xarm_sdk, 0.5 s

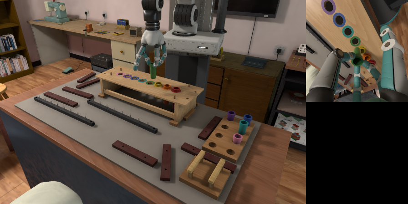R 471 -35 226, 0 1 -100, 23 97 1, 26, tips 0 -20 145, 89 -29 146, 12 18 146, -12 17 146, -90 -29 145. Base. Camera 1354 310 571, -81 -32 -50, -36 93 0
arm.set_servo_cartesian([471.4, -34.8, 225.7, 179.6, 0.1, 166.5])
arm.set_gripper_position(138)
arm.move_thumb(0.0, -20.0, 145.4)
arm.move_index(89.4, -29.2, 145.5)
arm.move_middle(12.4, 17.6, 145.7)
arm.move_ring(-11.9, 17.2, 145.6)
arm.move_little(-89.8, -28.9, 144.7)
base.move(0.0, 0.0, 0.0)

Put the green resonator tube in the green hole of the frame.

arm.set_servo_cartesian([457.5, -54.7, 199.7, 180.0, 0.0, 166.5])
arm.set_gripper_position(58)
arm.move_thumb(0.0, 6.5, 128.0)
arm.move_index(89.2, -29.3, 145.6)
arm.move_middle(-3.3, -3.5, 129.8)
arm.move_ring(3.5, -2.1, 131.4)
arm.move_little(-89.9, -28.8, 144.6)
